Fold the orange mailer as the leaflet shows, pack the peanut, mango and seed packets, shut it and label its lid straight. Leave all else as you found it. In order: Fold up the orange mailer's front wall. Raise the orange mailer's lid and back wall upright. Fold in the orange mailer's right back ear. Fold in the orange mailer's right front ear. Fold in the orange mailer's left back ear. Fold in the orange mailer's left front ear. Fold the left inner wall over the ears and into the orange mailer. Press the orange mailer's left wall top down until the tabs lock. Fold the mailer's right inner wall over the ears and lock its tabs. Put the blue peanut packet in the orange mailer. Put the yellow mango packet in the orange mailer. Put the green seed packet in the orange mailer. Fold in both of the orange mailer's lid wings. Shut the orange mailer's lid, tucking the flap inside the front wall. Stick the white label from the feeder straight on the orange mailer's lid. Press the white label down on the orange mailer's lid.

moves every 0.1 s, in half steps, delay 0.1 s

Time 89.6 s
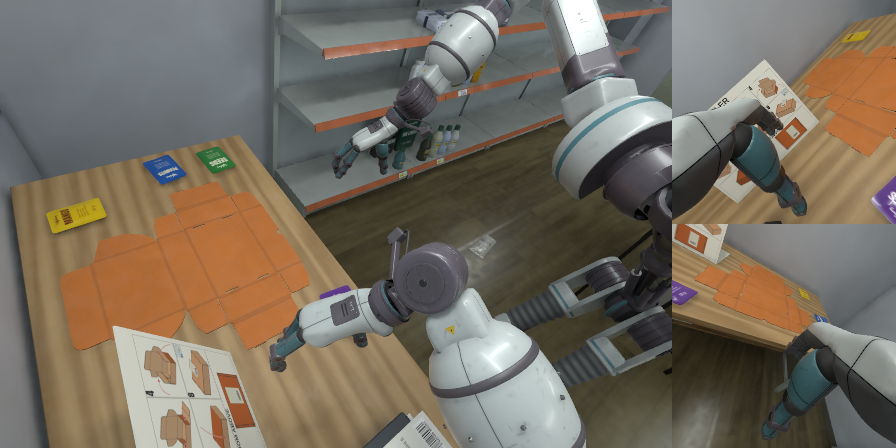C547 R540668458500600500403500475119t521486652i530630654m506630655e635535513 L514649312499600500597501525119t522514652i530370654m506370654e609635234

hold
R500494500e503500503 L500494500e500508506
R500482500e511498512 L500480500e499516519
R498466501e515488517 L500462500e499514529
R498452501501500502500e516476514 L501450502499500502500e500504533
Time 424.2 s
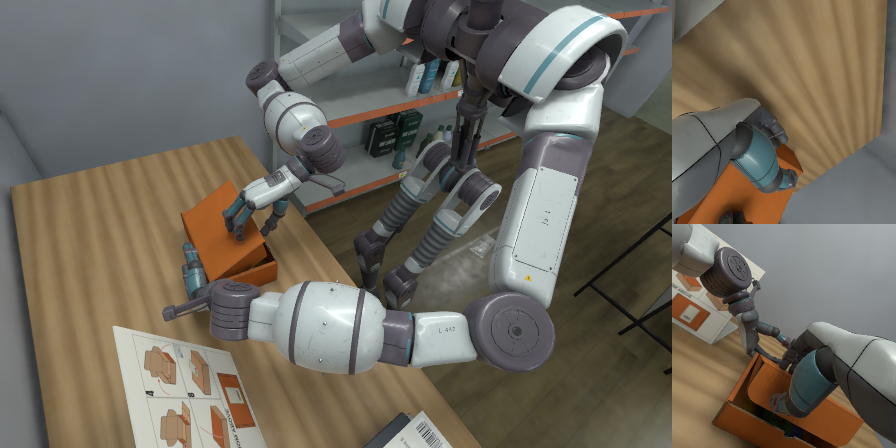C547 R472665384471594482420466450046t522521653i530587654m506588654e465639514 L440674367447500585508400505050t521478653i530407654m506407655e585626313

Rm500497500
hold
R495504497
R488506495
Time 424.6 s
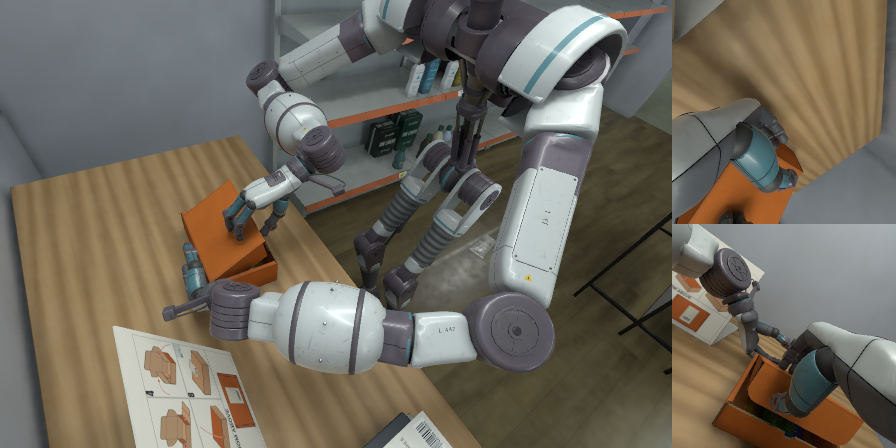C547 R472665384470594481420465451045t522522653i530587654m506588655e465640514 L440674367447500585508400505050t521477653i530407654m505407654e585626313

R482508492
R484506494
Rm500499500
R495504497500502500500t500506500i500500501
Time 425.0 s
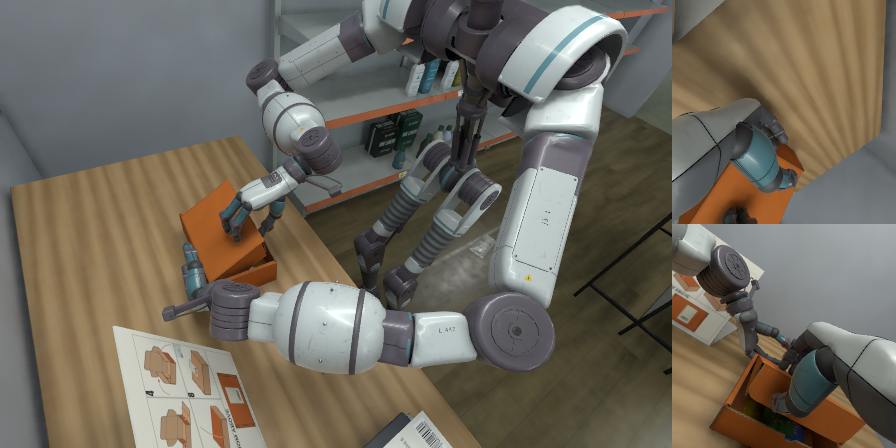C547 R470665383470594481420465451043t521522653i530585654m506587654e465639514 L440674367447500585508400505050t521477653i530407654m506407654e584626313

hold
Rt500505500
R493504498t500504500i500501500m500499500
R495508497499500502500t500503500m500501500 Lt500498500i500502500m500502500
R501522502494498510500m500501500 Lt500495500i500504500m500505500
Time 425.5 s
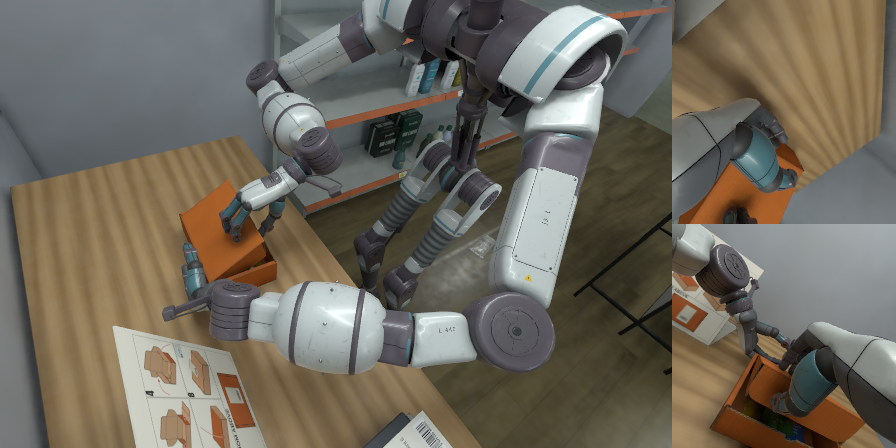C547 R470665383471594482420465451044t521521653i530586655m506586655e465640514 L440674367447500585508400505050t521477653i530407654m506407654e584626313

R506536507491498515500t501503500 Lt500499500i500501500m500501500
R508536506491498513500m500499500e514514521 L501500502t500493499i500504499m500503499
R506530507 Lt501486497i500508498m500506498
R501520512501500498500t500505499 Lt501481496i500511498m500508498
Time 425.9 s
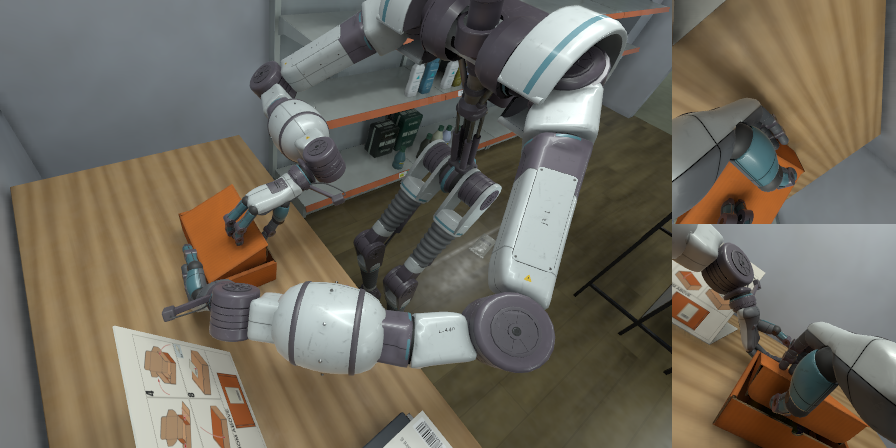C547 R471671384464590477424457452048t521519654i530587655m506588655e468642518 L440674367447500585509400505041t521471653i530412654m506409654e584626313

R496512517508500490500t500507499i500499500 Lt501487497i500508499
R493506522512500482500m500497499 Lt499510502i500494502m499499501
R496504524514500476500t500509499i500497499m500496499 L499494498498500501500m499497502
R496504517519500470500m500495499e483478498 L500470485491500513500t499513503m499496502
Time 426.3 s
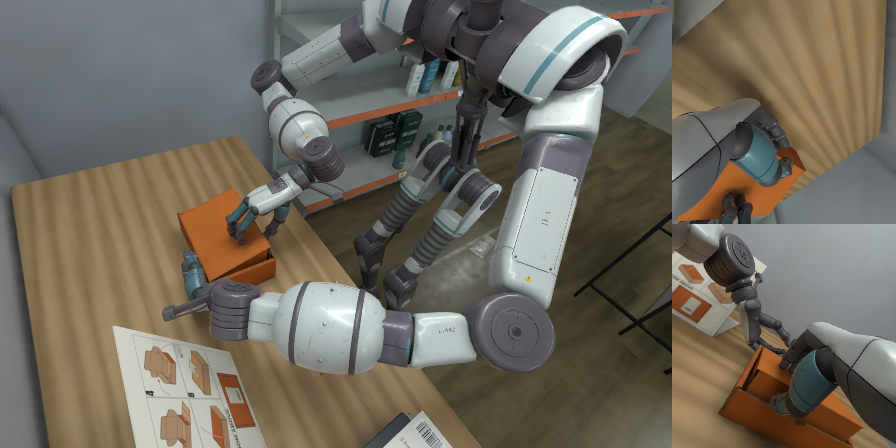C547 R472673389471594482421466450046t522522653i530586655m506589655e467640521 L440674367447500585508400505029t522464651i530416654m506414654e585626313

R498506509523500467500e481478484 L501448473484500525500
R501506502523500467500e483484475 L504446466479504530500
R502510499523500467500t500501500i500503501m500502500 L505458470476510529500m500501499
R498512501523500467500t500499501i500505501m500504500 L506474474475514525500
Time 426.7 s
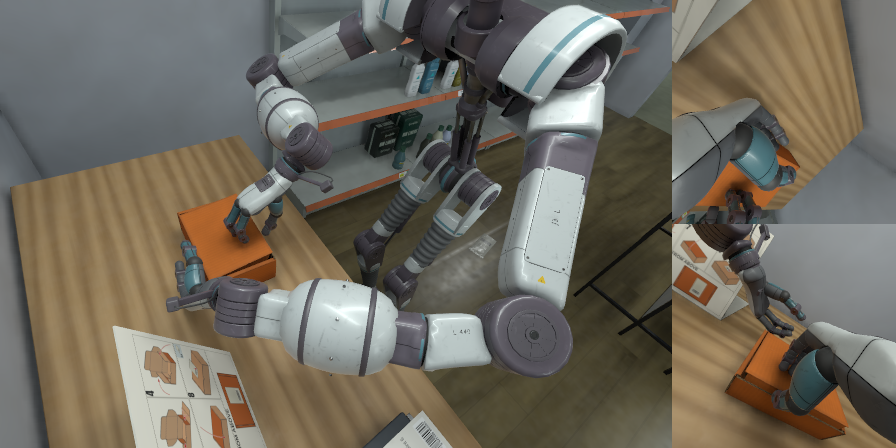C547 R472674391491599494416489447037t521528653i530584654m506586654e464637518 L440666362448501586523404515041t521472653i530412655m505411655e589623310

R498512499521500468500m500504500 L507482478475518523500
R498514499i500504500m500502500 L509492479474522519500
L509494479476522519500
R501480502502500499500m500499500e491488496 L510492481476522519500
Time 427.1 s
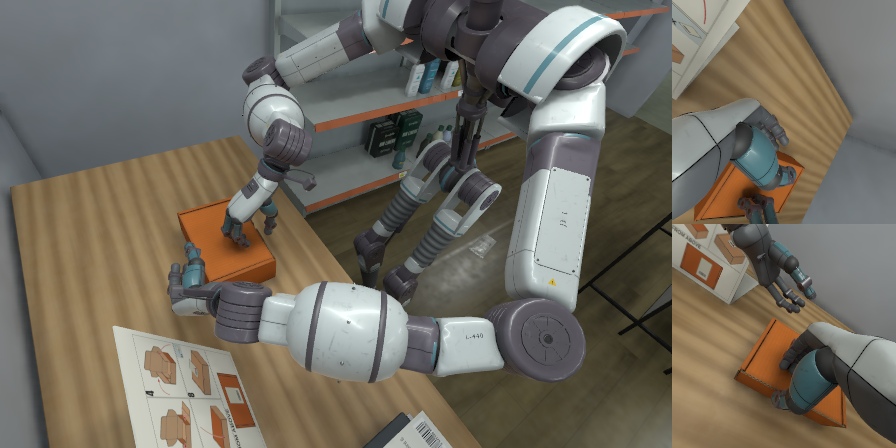C547 R473676391511599507416513447042t521527654i529587654m506590654e463636514 L442662357461511591544415529040t521472653i530412655m505412654e591621308

R497454505502496499500i501503501e483476496 L510492481474522519500
R484448508500484500500e479464516 L507488478474522519500
R471464514498472501500i500499500 L510494481474522519500
R464482520498466499500 L510492483476522519500
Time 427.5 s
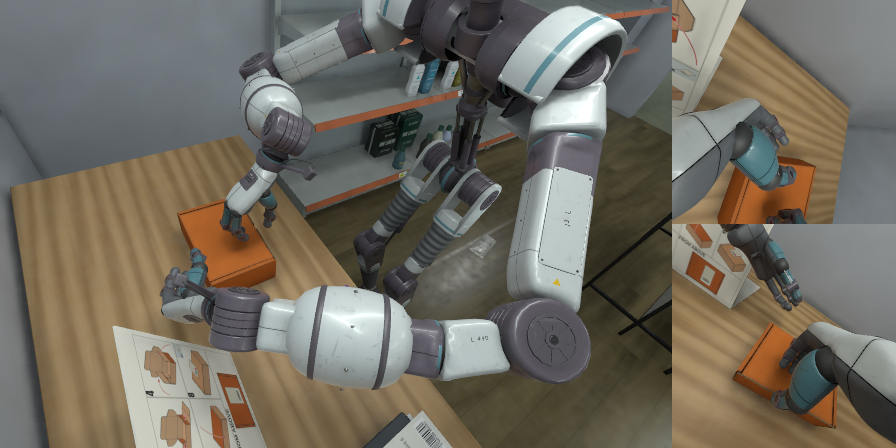C547 R472669392511599508419513443043t521527654i530591655m506589654e460632514 L444661353472522593558427535040t521472653i530412655m505412654e591620308

R462492520496462499500 L510490483476522519500e502488493
R460496521496462501500 L510490483474522519500
R460496521496462501500 L512492482474522519500
R462498520496460499500 L516492483474520519500
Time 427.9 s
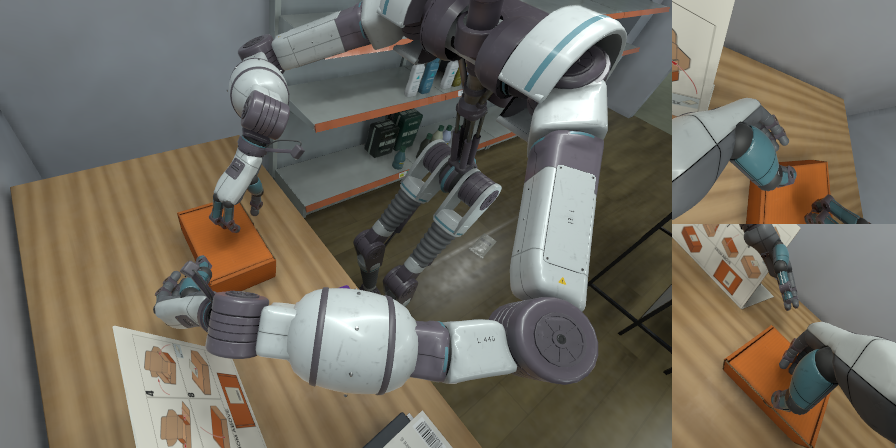C547 R464666396508599509437512423042t521527654i530590655m506589654e458625525 L447659349483537591574443537040t521472653i530412655m505412654e592618306

R462498520496460499500 L523490484472518520500
R460498521496462499500 L536490487470514520500
R460498521496462499500 L547492490470510520500
R460498521496462499500e496466534 L560496493471504522500
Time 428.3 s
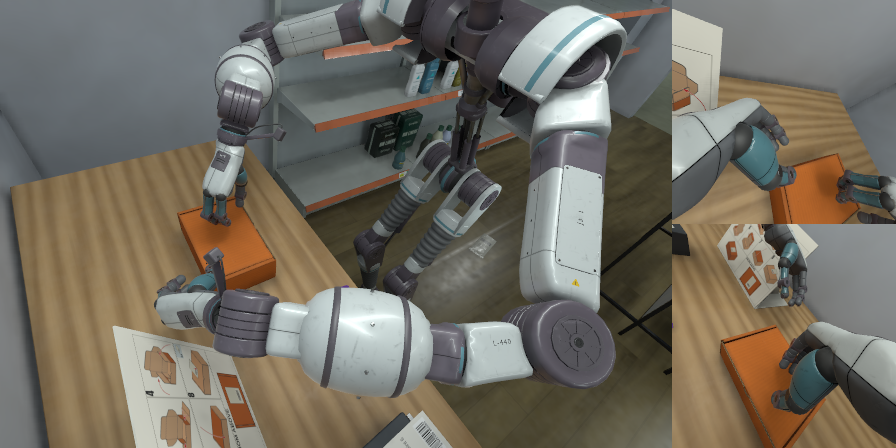C547 R456666401506599508462510408042t521527654i530590655m506589654e457618535 L452658346488553584585462536040t521472653i530412655m505412654e597616304

R460496521496462501500 L569496497471502522500
R460496521496462501500 L578496498469498523500
R462498520496460499500 L581496500471496522500e602470486
R460498521496462499500 L581498502471496522500
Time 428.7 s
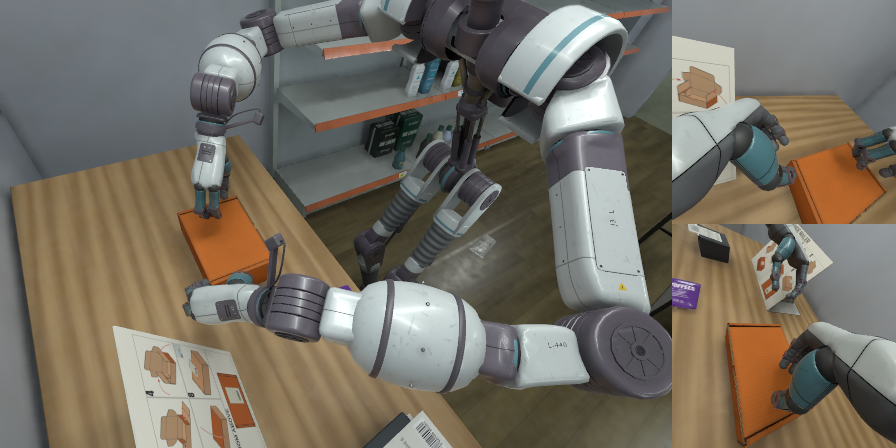C547 R447665405503600507489507401042t521527654i530590655m506589654e456612541 L466658343479569569590486541040t521472653i530412655m505412654e616612301

R460500521496462499500 L581496500471498522500
R460498521496462501500 L581498502471498522500
R462498520498462501500 L581498500471496522500
R464498520498462501500 L579500500470496520500
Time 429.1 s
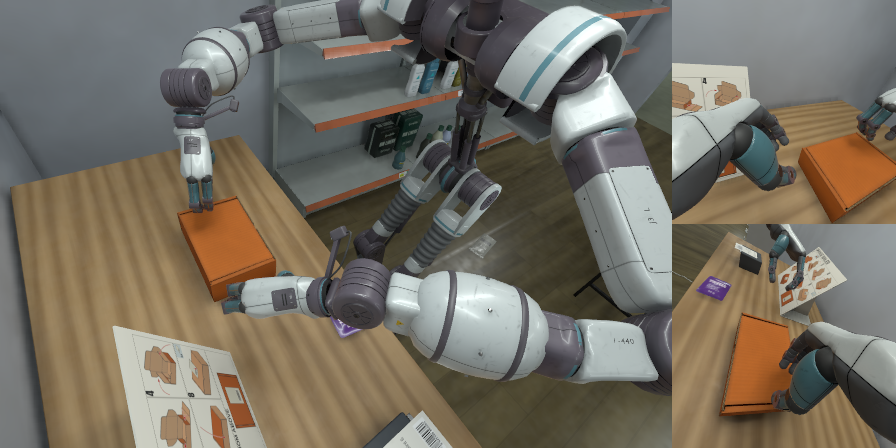C547 R438665410500600504521504402042t521527654i530590655m506589654e456610542 L485657342463578550589515544040t521472653i530412655m505412654e643606301

R463498518498464501500 L574500499472496520500e586480519
R465498517498466501500 L568502501474498519500e577474517
R467498515498470501500 L562502500476498519500e571476519
R474502513500476500500 L560504499477498516500e565482520
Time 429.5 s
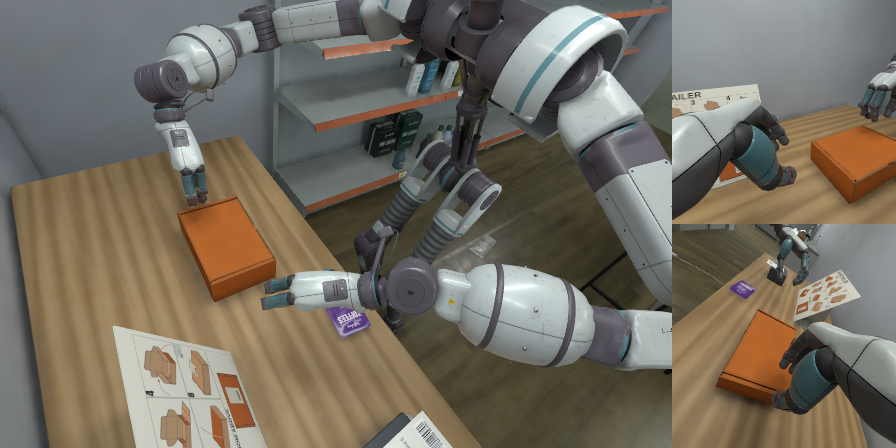C547 R431664414499600501543502410042t521527654i530590655m506589654e455609540 L498657341451580534584534541040t521472653i530412655m505412654e657603304

R485498506500486500500 L559502497477496516500e561478519
L558504500479496516500e554476519
L556502500479498516500e550470516
L557502498477498516500e543464514
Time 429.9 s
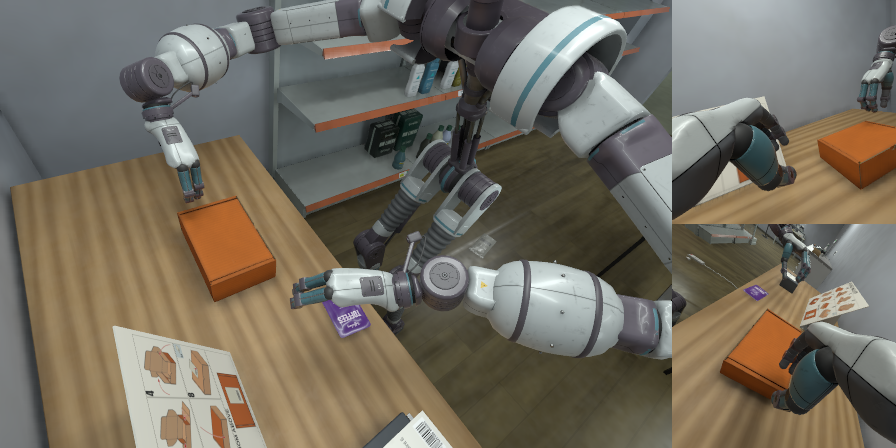C547 R428664415499600500553501415042t521527654i530590655m506589654e454609538 L511657341441578519578551536040t521472653i530412655m505412654e670598308

L557504498477496516500
L561502495476496519500
L571504494473496522500
L582508489471492522500
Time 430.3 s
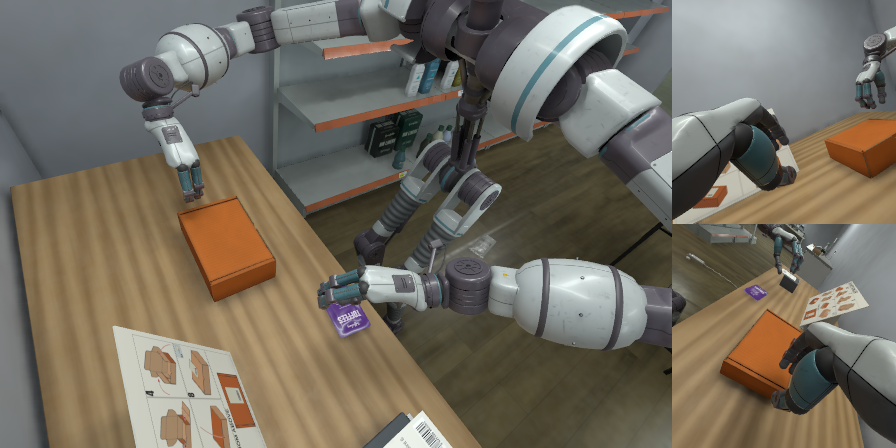C547 R428664415499600501553501415042t521527654i530590655m506589654e454609538 L523657340431572505571565528040t521472653i530412655m505412654e678589310

L593512482471488522500
L598518471474486519500
L599524458479482516500
L594530447484476510500
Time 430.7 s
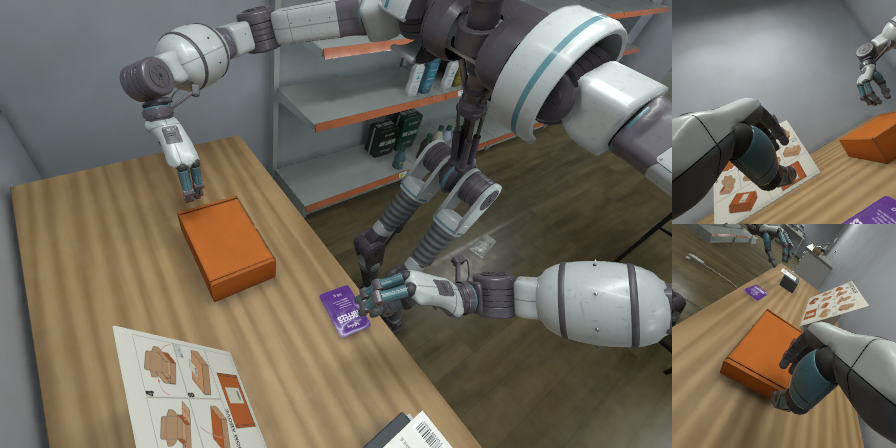C547 R428664416499600501553501415042t521527654i530590655m506589654e454609538 L542658336421560486558580517040t521472653i530412655m505412654e680576310

L589534438491472506500
L586536432495472503500
L585536428497470503500
L585538428497470503500
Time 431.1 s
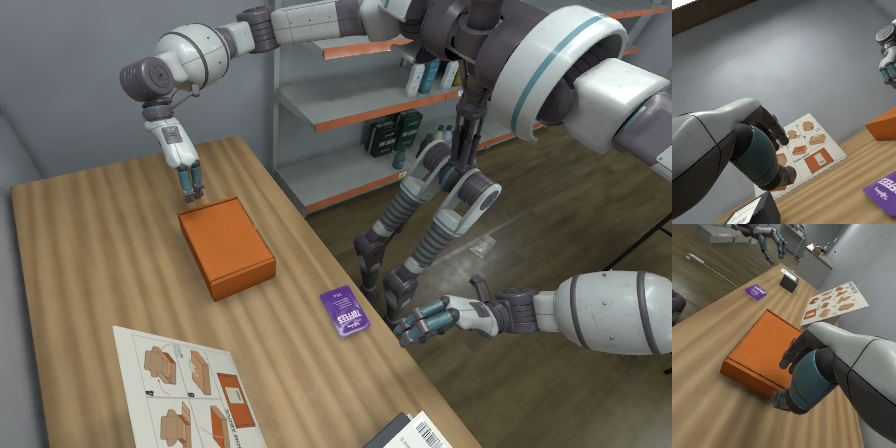C547 R428664415499600501553501415042t521527654i530590655m506589654e454609538 L563665322422553468549585521040t521472653i530412655m505412654e680570309

L585538428497470503500
L579538430497470503500
L569538431496470501500
L534542431496476501500
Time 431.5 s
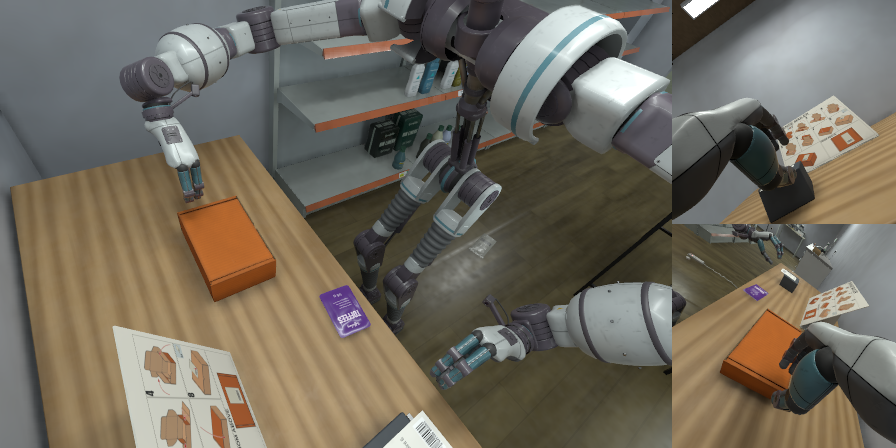C547 R428664415499600501553501415042t521527654i530590655m506589654e454609538 L580672307428551453542586529040t521472653i530412655m505412654e681572310

L491548434
L475538451498492499500
L485518475499494498500
hold
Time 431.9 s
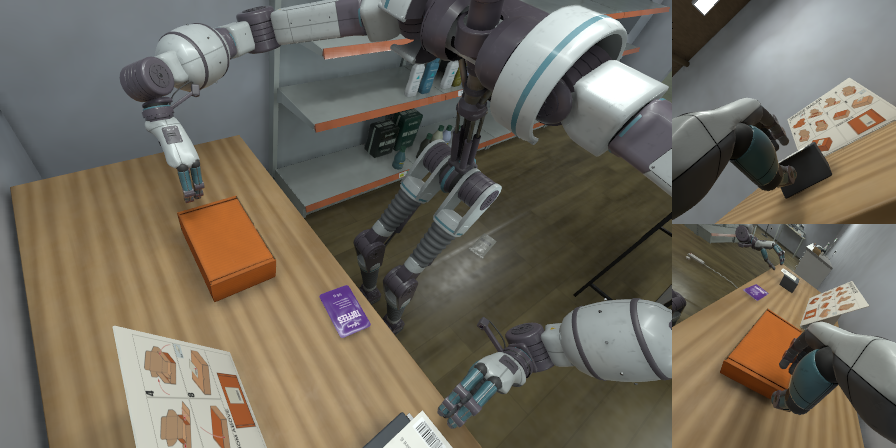C547 R428664415499600501553501415042t521527654i530590655m506589654e454609538 L579680296432550447539587531040t521472653i530412655m505412654e683581312

R501500502
hold
hold
R500500500
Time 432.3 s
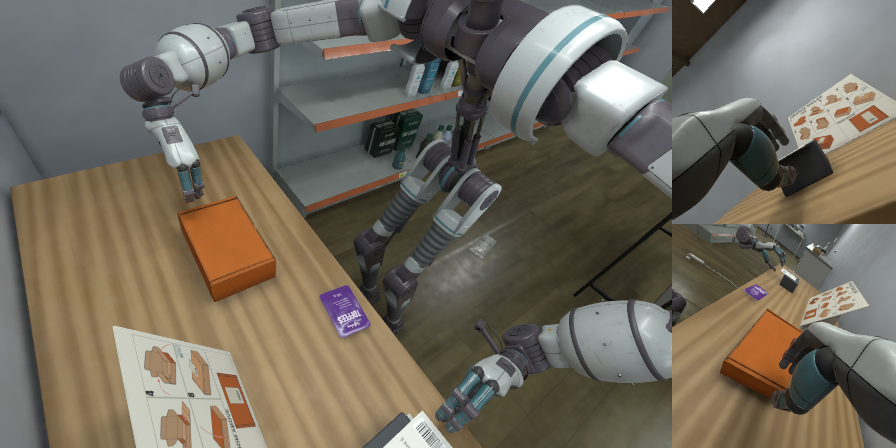C547 R428664416499600501553501415042t521527654i530590655m506589654e454609538 L579680296432550446539587531040t521472653i530412655m505412654e683581312

R499498502
hold
hold
hold
L484502486t500498500i500502500m500502500
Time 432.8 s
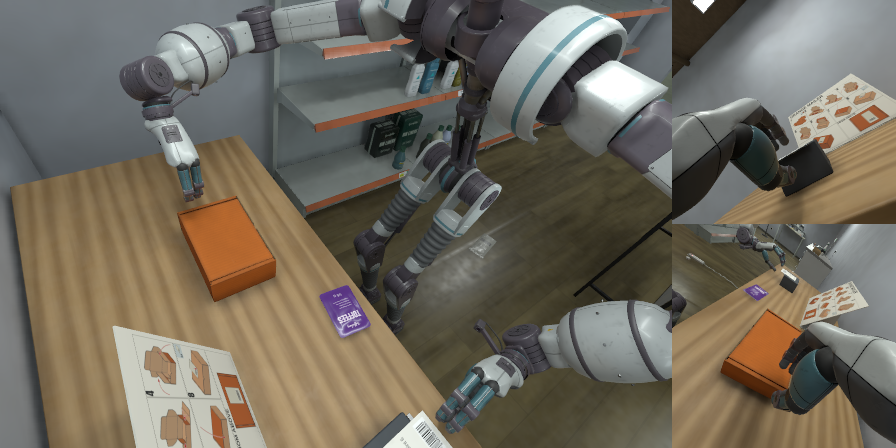C547 R428664416499600501553501415042t521527654i530590655m506589654e454609538 L579680296432550446539587531040t521472653i530412655m505412654e683581312

L468504471t500495500i500505500m500504500
L460504465t500495500i500505500m500504500
L463504468t500495500i500505500m500504500
L478500479500502500500t500496500i500505500m500504500
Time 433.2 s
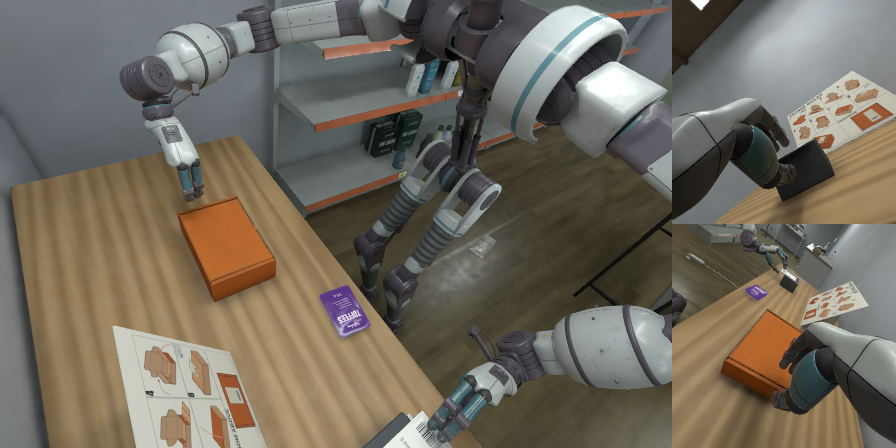C547 R428664416499600501553501415042t521527654i530590655m506589654e454609538 L572680290432550446539587531031t521468653i530416655m505416654e683585313

Lt500496500i500505500m500504500
Lt500496500i500505500m500504500
Lt500496500i500505500m500504500
Lt500496500i500505500m500504500
